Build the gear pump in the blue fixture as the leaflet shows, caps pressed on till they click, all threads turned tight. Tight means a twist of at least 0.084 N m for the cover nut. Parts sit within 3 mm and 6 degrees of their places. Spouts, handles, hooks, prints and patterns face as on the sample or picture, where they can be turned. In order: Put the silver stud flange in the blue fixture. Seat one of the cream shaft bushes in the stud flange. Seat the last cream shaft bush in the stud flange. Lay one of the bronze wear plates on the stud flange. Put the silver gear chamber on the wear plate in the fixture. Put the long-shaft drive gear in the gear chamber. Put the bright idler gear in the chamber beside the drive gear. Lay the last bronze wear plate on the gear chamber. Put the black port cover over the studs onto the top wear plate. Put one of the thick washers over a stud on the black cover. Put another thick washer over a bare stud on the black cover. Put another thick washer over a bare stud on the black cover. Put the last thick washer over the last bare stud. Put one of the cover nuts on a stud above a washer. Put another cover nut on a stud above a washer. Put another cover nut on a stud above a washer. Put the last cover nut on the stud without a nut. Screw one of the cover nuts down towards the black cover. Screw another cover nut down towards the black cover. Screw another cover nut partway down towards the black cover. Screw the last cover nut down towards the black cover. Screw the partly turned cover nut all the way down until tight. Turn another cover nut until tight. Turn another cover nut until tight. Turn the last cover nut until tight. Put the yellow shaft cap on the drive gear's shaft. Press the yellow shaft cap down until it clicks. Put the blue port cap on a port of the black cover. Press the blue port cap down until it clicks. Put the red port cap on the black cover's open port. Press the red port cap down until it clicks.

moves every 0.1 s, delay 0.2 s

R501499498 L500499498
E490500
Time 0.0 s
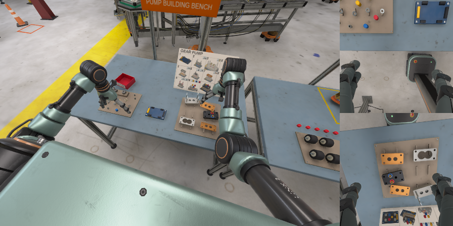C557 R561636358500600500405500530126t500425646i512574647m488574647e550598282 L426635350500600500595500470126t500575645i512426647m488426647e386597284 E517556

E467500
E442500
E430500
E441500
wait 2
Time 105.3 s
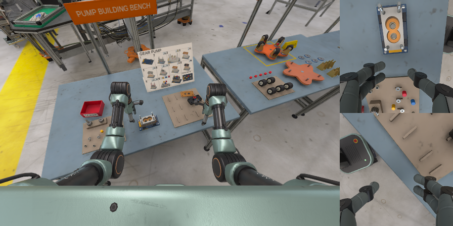C557 R550662351500600500530500595063t500459645i512539647m488539647e551620273 L442662353499600500520500402040t500529646i512472647m488472647e442619275 E500556

B499507458
B499506469
B499504481
hold
hold
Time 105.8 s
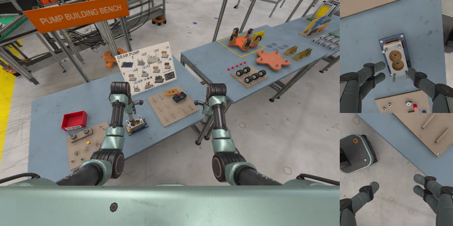C557 R550662351500600500530500595063t500459645i512539647m488539647e551620273 L442662353499600500520500402040t500529646i512472647m488472647e442619275 E500556

hold
hold
L499499499
L495499497
L487499495
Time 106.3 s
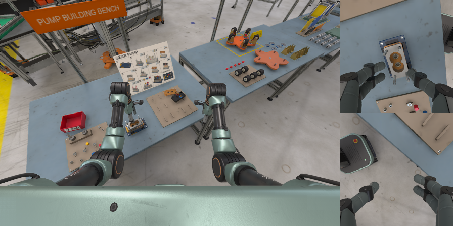C557 R550662351500600500530500595063t500459645i512539647m488539647e551620273 L442662353499600500520500402040t500529646i512472647m488472647e442619275 E500556

L475500492
L463501489500499500500
L451501486
L443501485501499500500
L439501483501499500500
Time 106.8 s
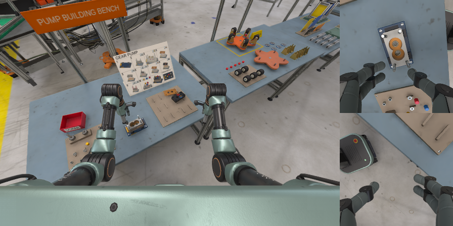C557 R550662351500600500530500595063t500459645i512539647m488539647e551620273 L427662349499600500521500402040t500529646i512472647m488472647e429620271 E500556

L438501483
L440501483501499500500
L440501483500498500500
L440501483500498500500
L440501483
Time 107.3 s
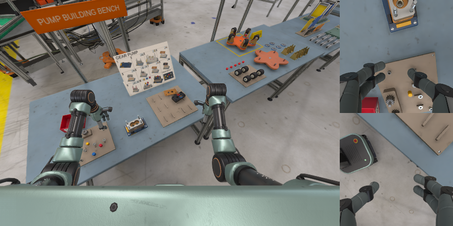C557 R550662351500600500530500595063t500459645i512539647m488539647e552620273 L393664341499600501523501403040t500529646i512472647m488472647e402615262 E500556

L440501483501499500500
L439501483
L441501483501499500500
L442501483501499501500
L449500485501499501500
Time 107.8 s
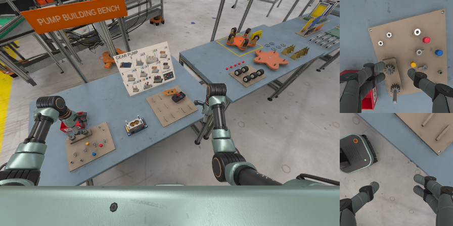C557 R550662351500600500530500595063t500459645i512539647m488539647e552620273 L365665333500600502524502403040t500529646i512472647m488472647e383602255 E500556

L457501488
L472504492500499500500
L487507495
L497506497
hold
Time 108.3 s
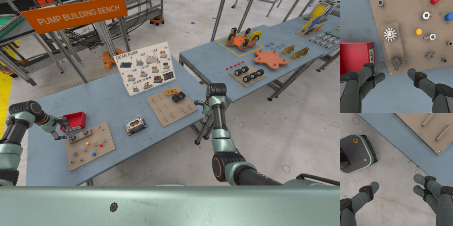C557 R551662351500600500530500595063t500459645i512539647m488539647e552620273 L346667329500600502526502403040t500529646i512472647m488472647e378597255 E500556

hold
hold
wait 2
L502498500
hold
hold
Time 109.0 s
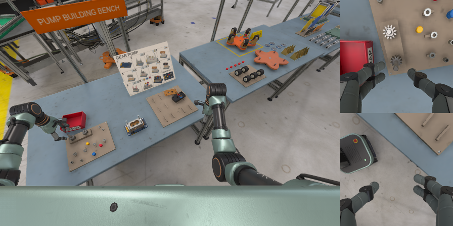C557 R550662351500600500530500595063t500459645i512539647m488539647e552620273 L346668328500600502526502403040t500529646i512472647m488472647e378597255 E500556

L501498499
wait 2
L501502498
L500508498
L500517498
L500523499
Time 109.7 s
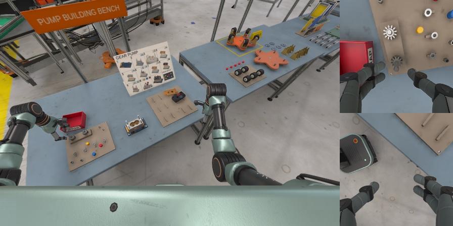C557 R550662351500600500530500595063t500459645i512539647m488539647e552620273 L346669328500600502526502403040t500529646i512472647m488472647e378597255 E500556

L501524499
L501521499
L501515499
L501510499
L501504499
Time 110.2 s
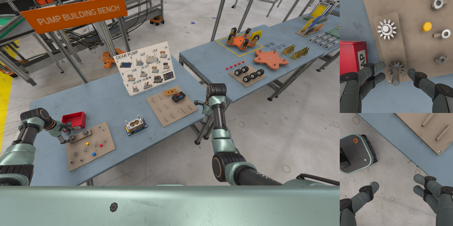C557 R550662351500600500530500595063t500459645i512539647m488539647e552620273 L346681328500600502526502403040t500529646i512472647m488472647e383601259 E500556

L501500499
hold
Lt500495500i500505500m500505500
Lm500506500
Lt500495500i500505500m500506500
Lt500495500i500505500m500506500
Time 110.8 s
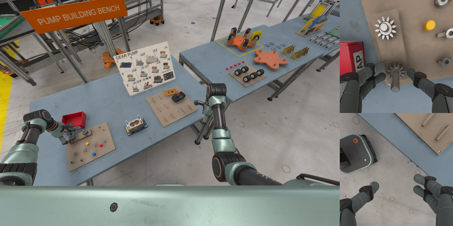C557 R550662351500600500530500595063t500459645i512539647m488539647e552620273 L346682328500600502526502403034t500526646i512475647m488475647e384602260 E500556

Lt500495500i500505500m500506500
Lt500495500i500505500m500506500
Lt500499500i500505500m500502499
Lt500496498i500503499m500504498
Lt500490497i500506498m500508497
Lt500484494i500510496m500512496
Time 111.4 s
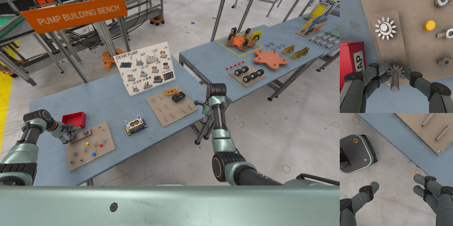C557 R550662351500600500530500595063t500459645i512539647m488539647e552620273 L346682328500600502526502403025t500522646i512481647m488481647e384602260 E500556

Lt500483494i500511496m500513496
hold
Li500511496
hold
hold
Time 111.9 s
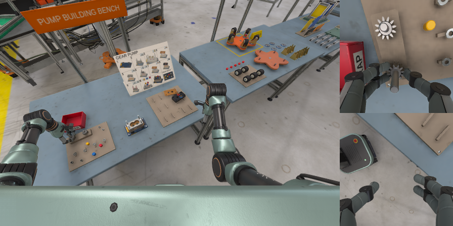C557 R550662351500600500530500595063t500459645i512539647m488539647e552620273 L346682328500600502526502403022t500520645i512481647m488481647e384602260 E500556

L501492499
L502485499
L506473500
L514466501
L532468506500499500500
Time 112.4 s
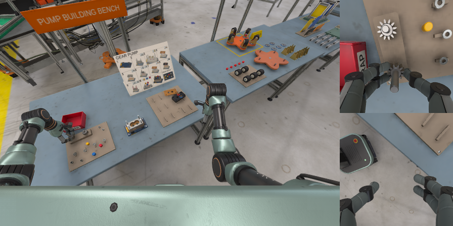C557 R551662351500600500530500595063t500459645i512539647m488539647e552620273 L347675329499600502526502403022t500520645i512481647m488481647e382600257 E500556

L549478510500497500500
L562486514500497500500
L562490514500497500500
L564492514500497500500
L563492514500497500500
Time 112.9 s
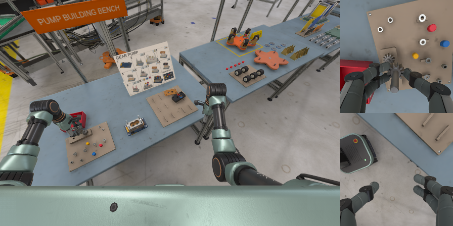C557 R550662351500600500530500595063t500459645i512539647m488539647e552620273 L373667335499600502530503405022t500520645i512481647m488481647e385605254 E500556

L562492514500497500500
L563491514500497499500
L562492514500497500500
L562492514500497500500
L564492514500497500500
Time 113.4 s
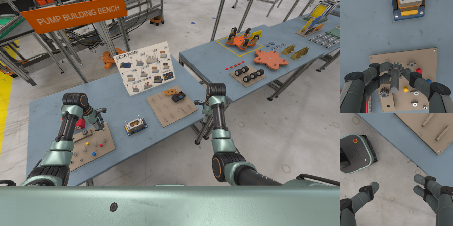C557 R550662351500600500530500595063t500459645i512539647m488539647e552620273 L401664342499600502535503406022t500520645i512481647m488481647e405617262 E500556

L562493514500497500500
L562498513500496500500
L558505512500496500500
L540519508
L518531503
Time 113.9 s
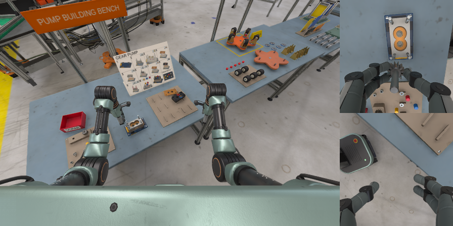C557 R550662351500600500530500595063t500459645i512539647m488539647e551620273 L435663350498600502541502409022t500520645i512481647m488481647e434621270 E500556

L503531499
L499521499
L499509499
hold
hold
